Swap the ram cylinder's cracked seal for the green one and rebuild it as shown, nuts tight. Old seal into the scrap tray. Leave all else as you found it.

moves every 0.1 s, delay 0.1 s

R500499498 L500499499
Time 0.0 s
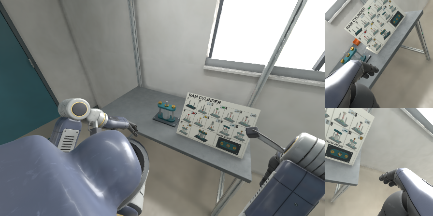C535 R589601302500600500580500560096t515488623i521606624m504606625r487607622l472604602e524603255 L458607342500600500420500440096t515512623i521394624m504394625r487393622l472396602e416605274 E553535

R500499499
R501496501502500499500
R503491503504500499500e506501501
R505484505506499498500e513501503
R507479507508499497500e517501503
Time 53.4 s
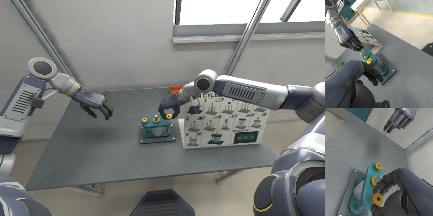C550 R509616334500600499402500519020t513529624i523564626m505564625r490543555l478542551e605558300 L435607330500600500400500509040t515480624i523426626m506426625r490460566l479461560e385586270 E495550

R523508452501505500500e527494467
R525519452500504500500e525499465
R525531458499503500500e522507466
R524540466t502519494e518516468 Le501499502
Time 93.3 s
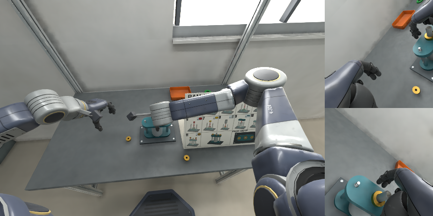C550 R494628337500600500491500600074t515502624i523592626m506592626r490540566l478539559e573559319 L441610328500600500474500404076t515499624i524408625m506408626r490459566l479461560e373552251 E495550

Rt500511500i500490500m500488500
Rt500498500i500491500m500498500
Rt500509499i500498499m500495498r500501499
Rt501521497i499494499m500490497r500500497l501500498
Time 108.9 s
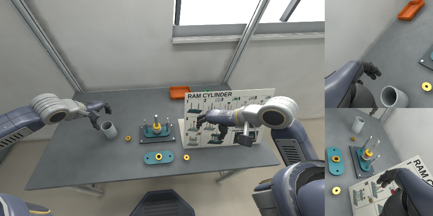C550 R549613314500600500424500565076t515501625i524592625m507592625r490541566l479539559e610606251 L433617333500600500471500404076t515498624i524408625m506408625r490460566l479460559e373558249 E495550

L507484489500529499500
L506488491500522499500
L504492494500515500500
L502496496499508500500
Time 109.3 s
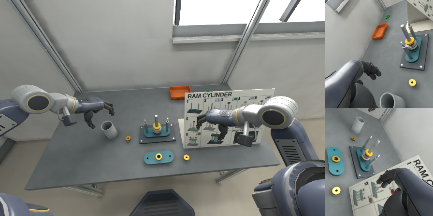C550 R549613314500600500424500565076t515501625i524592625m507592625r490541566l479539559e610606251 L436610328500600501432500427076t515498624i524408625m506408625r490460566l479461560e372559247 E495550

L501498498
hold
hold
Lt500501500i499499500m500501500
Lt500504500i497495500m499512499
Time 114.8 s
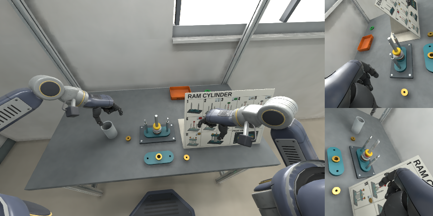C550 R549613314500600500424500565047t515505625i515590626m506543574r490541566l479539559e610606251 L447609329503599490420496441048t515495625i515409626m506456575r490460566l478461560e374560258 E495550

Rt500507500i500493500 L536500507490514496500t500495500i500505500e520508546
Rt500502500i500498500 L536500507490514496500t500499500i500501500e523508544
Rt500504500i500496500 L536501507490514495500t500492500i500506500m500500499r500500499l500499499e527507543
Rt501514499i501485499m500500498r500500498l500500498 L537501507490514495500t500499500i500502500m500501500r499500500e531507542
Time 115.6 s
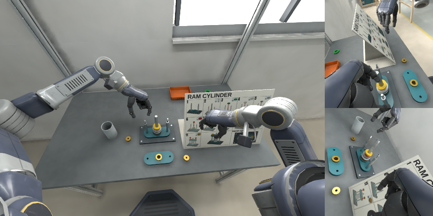C550 R549613314500600500424500565033t515514624i515580625m506543574r490540566l479539559e609607250 L479611335504591458402496481034t515487625i515420625m506456574r490460566l479461560e398566295 E495550

R478496504501495499500 L535504507491513496500
R465494506502491498500e503489540 L526516505493510497500r500500499
R454493508504488498500e497484552 L515531503496506498500
R447492511504487498500e489483561 L506542500
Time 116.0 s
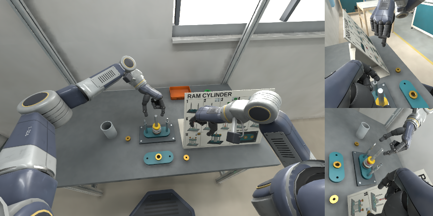C550 R537611317502600503417500556037t515511624i515582625m506543574r490540566l479539560e610603261 L492615338500584446400499499037t515489625i515417626m506456575r490460566l479461560e417570307 E495550

R445492514504486498500e481482563 L500545499
R449493519505484498500e476483556 L498537499
R454495523506484499500e474485547 L499526499
R460497525506485499500 L500513498
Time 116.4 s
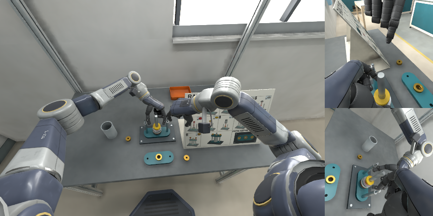C550 R513608326504599511406501533037t515511624i515582625m506543574r490540566l479539560e600593292 L493634338500584445400500500038t515489625i515417626m506456575r490460566l479461560e424579307 E495550

R467499525505486499500 L500503499500500500500
R478504518504490500500
R488509510502495500500
R496507503501498500500 L500499498
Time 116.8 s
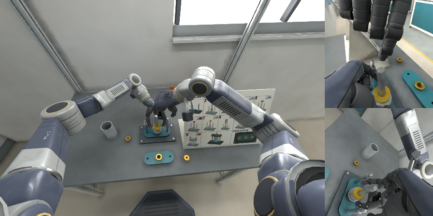C550 R503609334504599516402501519037t515511624i515582625m506543574r490540566l479539560e593591301 L493635338500584445400500500038t515489625i515417626m506456575r490460566l479461560e424580307 E495550

hold
R501500499
hold
R500501499 L500501499
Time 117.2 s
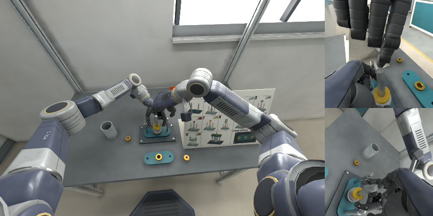C550 R502610335504599517402501518037t515511624i515582625m506543574r490540566l479539560e592591301 L493635338500584445400500500038t515489625i515417626m506456575r490460566l479461560e424580307 E495550

R500504499 L500507499
R500508499 L500515498
R500508499 L500519498
R500506499 L500520499
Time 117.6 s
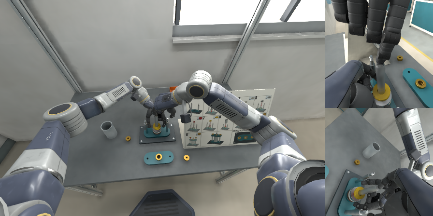C550 R502613335503599517402500518037t515511624i515582625m506543574r490540566l479539560e592593300 L493640338500584445400500500038t515489625i515417626m506456575r490460566l479461560e425583306 E495550

L500516499
Ri500501500 L500512499
L500506499
hold
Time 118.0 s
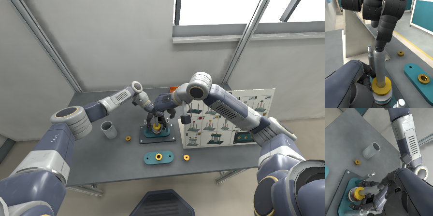C550 R502613335503598517402500518037t515511624i515582625m506543574r490540566l479539560e592594300 L493646338500584445400500500037t515489625i515418626m506456575r490460566l479461560e427585306 E495550

Ri500501501
Lt500496500i500504500
Ri500502501 Lt500488500i500511500
Li500512500
Ri500502500 Lt500493500i500511500
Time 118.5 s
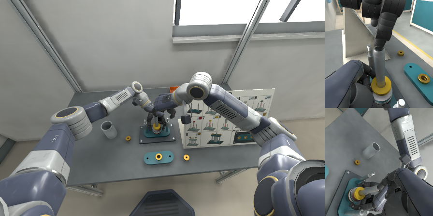C550 R502613335502598517402499518037t515511624i515582626m506543574r490540566l479539560e592594300 L493646338500584445400500500031t515485625i515422626m506456575r490460566l479461560e427586306 E495550

Lt500491498i501511498m500500498r500500499l500500499
Lt502478495i503522494m500500497r500500497l500500497
Ri500502500 Lt503468491i504531490m500500497
L499500499i504530490m500500497r500500497l501500497
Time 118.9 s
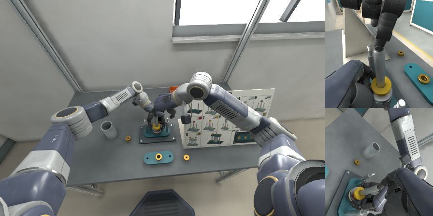C550 R502613335502598517402499518037t515511624i515582625m506543574r490540566l479539560e592594300 L494646338500584445400500500027t515483625i515426626m506456572r490460564l479461558e427585306 E495550

Lt503467490i505532489m500500497r500500497
Ri500503500 Lm500500497r500500497l501499498
Li503532489m500500497r500500497l500500498
R500504499 L499498499
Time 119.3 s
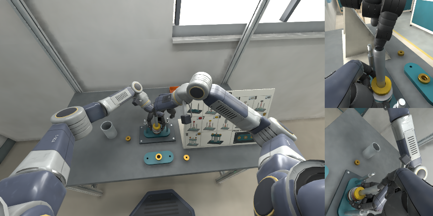C550 R502613335502598517402499518037t515511624i515583625m506543574r490540566l479539560e592594299 L493646338500584445400500500026t515482624i519426626m506456568r490460561l479460555e427586306 E495550

Lm500500497r500499497l500500498
R500505500i501502500 L500497500
L500497500m500500497l500499498
L499496500
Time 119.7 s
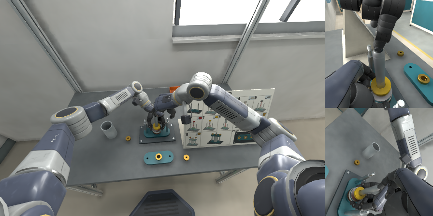C550 R502613335502598517402499518038t515511624i515583625m506543574r490540566l479539560e592594299 L493646338500584445400500500026t515482624i514426625m506456565r490460558l479460553e427585306 E495550

R500506499i501501501 L499495500m500499498r500499499
hold
L500494500r499499499l500499499
Ri502499501
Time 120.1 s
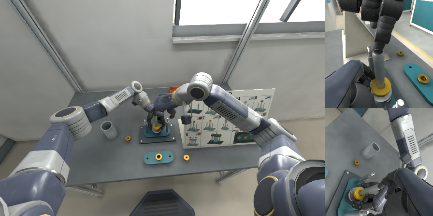C550 R502613335501598518402498518038t515511624i515584625m506543574r490540566l479539560e592595299 L493645338500584445400500500027t514482624i514426625m506455563r490459557l478459552e427585306 E495550

hold
Lr500498499
Ri501501500
R500504499 Lt502470492i505529491
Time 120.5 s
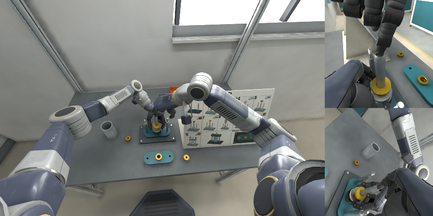C550 R502613335501598518402498518037t515511624i515583626m506543574r490540566l479539560e592595299 L493644338500584445400500500027t515482624i514426625m506455563r490457556l478458551e427585306 E495550

R501496498 Lt501474494i504525493
R505487495499502498500 Lt501477495i504523494
R518485485498507500500e514494492 Lt500480496i503520495
R533490474496512501500i499499500 L499498498t500481496i503519496
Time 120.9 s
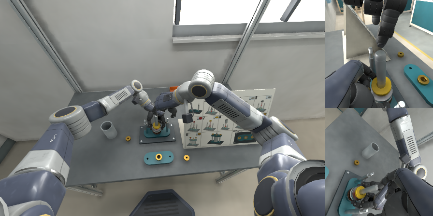C550 R506610332503599516403500522038t515511624i516584626m506543574r490540566l479539560e596593297 L494644337500584445400500500027t515483624i515426625m506455563r490457556l478458551e427585306 E495550

R543496469495515501500 L500491498t500482496i502518496
R549500469494517501500 L500483498t501483497i502517497e497490503
R552503474494517502500 L500477499i502516497e495486503
R553506480495517502500 L499473499t502484498
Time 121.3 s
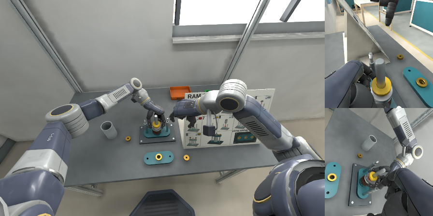C550 R523609321503600508410499543037t515511624i515583626m506543574r490540566l479539560e605597284 L493640338500584445400500500028t514483624i515425626m506455563r490457556l478458551e425583306 E495550

R551507485495515502500e513515440 L500466499
R546507489495513502500e506511447 L499460499
R535505493497510501500 L499458499i501515497
R523504495498506500500 L499459497500499500500t501485497
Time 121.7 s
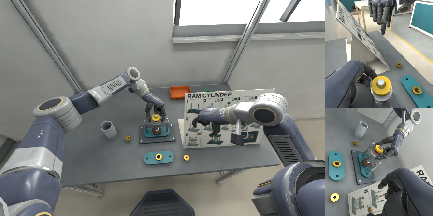C550 R546612315500600501422499563037t515511624i515583626m506543574r490540566l479539560e610606253 L493622338500584446400500500028t514483625i515425626m506455563r490457556l478458551e421574308 E495550

R511502497499503500500 L499467488500493500500t502485497e478487493
R503500498 L499477476500486500500e462493483
L499489465500479500500e451499472
L499497459500474499500e449504464
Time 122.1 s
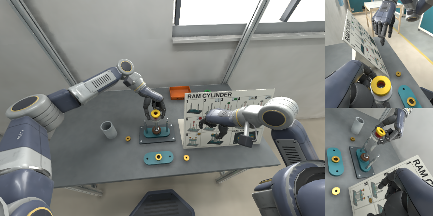C550 R549613314500600500424500565037t515511624i515583626m506543574r490540566l479539560e609606249 L494612331507584447401499485028t515483624i514425626m506455563r490457556l478458551e411570304 E495550

L500503455500473499500e454503461
L501509455500474499500e461496462
L502520460500477499500
L502531466499481499500
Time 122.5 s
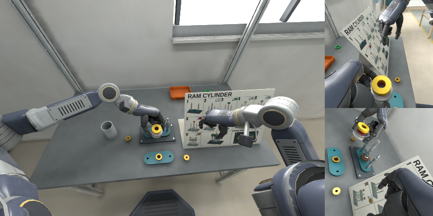C550 R549613314500600500424500565037t515511624i515583626m506543574r490540566l479539560e610606250 L495617311530584455417500444028t515483624i514425626m506455563r490457556l478458551e388570285 E495550

L502539477499489499500
R500500500 L501544488500496500500e500518494
L500545493e504521497
L500541495e505521498
